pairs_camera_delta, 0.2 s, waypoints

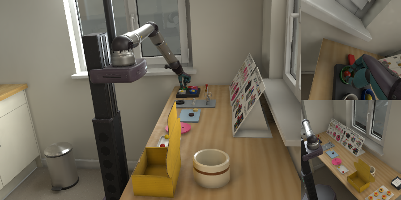R 258 -104 2298, 10 94 32, 68 -30 67, 5, tips 15 32 124, 15 61 125, 6 44 71, -10 40 63, -21 39 57. Base. Camera 719, -10 -94 -32

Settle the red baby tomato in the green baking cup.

position x=+0 y=+0 z=+0 grip=-3 thumb thumb_x=+0 thumb_y=+2 thumb_z=-1 index index_x=+1 index_y=-3 index_z=-1 middle middle_x=+0 middle_y=+0 middle_z=+0 ring ring_x=+0 ring_y=+0 ring_z=+0 little little_x=+0 little_y=+0 little_z=+0 | base forward=+0 left=+0 turn_left=+0.0
